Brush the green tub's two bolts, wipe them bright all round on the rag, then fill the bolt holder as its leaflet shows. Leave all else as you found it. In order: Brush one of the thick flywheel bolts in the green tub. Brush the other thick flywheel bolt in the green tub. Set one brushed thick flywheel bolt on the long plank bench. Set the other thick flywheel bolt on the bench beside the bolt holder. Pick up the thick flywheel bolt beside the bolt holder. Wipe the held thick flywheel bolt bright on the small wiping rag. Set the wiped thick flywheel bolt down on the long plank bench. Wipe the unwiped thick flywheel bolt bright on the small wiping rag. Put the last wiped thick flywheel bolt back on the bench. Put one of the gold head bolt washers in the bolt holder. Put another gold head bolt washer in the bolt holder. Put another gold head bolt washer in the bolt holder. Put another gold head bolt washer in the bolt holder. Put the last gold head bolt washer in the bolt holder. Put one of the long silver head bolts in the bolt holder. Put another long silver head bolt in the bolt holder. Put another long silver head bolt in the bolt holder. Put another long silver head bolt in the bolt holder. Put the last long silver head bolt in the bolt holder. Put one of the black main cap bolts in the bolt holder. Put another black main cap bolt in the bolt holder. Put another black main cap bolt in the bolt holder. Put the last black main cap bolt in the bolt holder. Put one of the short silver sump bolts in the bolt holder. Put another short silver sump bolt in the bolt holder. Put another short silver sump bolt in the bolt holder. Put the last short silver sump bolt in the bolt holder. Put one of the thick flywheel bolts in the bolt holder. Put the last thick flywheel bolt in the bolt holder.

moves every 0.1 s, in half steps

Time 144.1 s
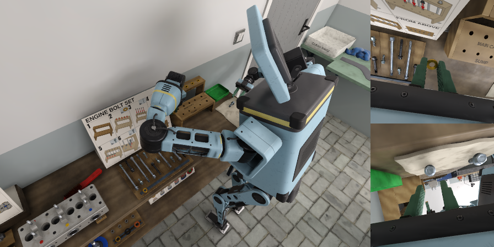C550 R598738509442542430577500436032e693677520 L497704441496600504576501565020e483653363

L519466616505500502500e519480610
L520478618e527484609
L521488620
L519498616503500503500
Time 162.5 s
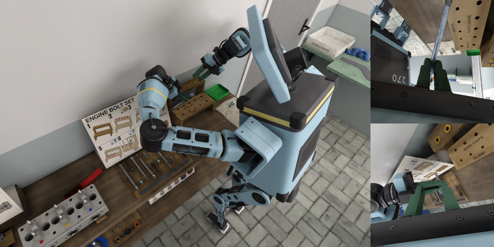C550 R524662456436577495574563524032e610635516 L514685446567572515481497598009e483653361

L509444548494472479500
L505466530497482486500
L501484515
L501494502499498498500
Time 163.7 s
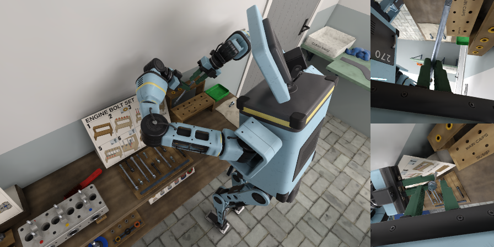C550 R521666455436577495574563524032e607636514 L515676453572565524467503594009e483651365

R497504499
hold
R500500500500500500468
hold
hold
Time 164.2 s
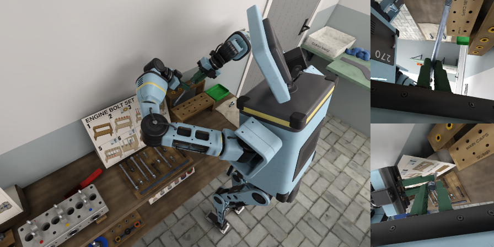C550 R521666454436577495574563524014e607637514 L515676453572565524467503594009e483651365

hold
L500500500
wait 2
L500500500500500500517
hold
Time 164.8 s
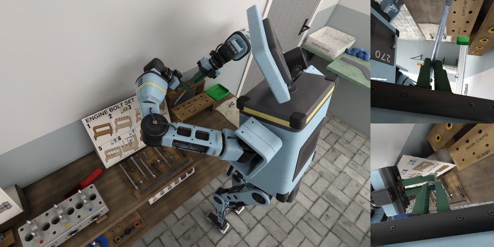C550 R521666455436577495574563525013e607637514 L515676453572565524467503594016e483651365

hold
hold
L495496498
L485488495
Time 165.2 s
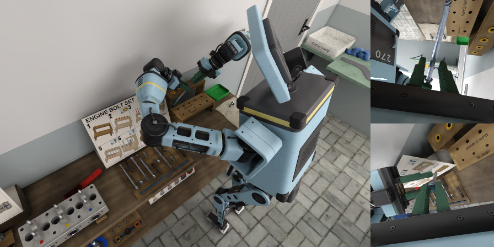C550 R521666455436577495574563524013e607637514 L514676453572565524467503594026e483651364

R501496508501498497500 L472496481502506506495
R504492522504494494500 L458522460505520515500
R509484548508490486500 L454552444509532524500
R513476576514486476500 L458576439509538531500e498512471
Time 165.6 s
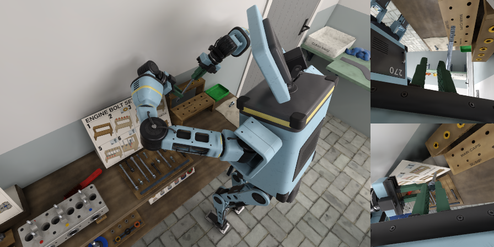C550 R522664462443582496577555532013e609636515 L505682444566573515483495598021e483652361

R519468598519482470500 L461588435510542533500e498512467
R520464608522480466500 L461592435510544533500e499516468
R521462609522478466500 L461592435509544535500
R520462612524478466500 L462590437510542534500
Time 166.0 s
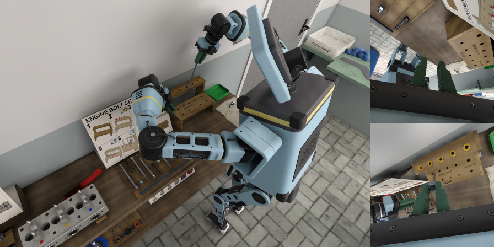C550 R526656486466594502581528551013e612631515 L497703429548588502519488597021e483656353

R521464609524478466500 L462592437510542534500
R519464604522480468500e489466474 L460590438510544534500
R516476584518484474500 L458588439510544534500
R510500552512492485500 L458588439510542534500
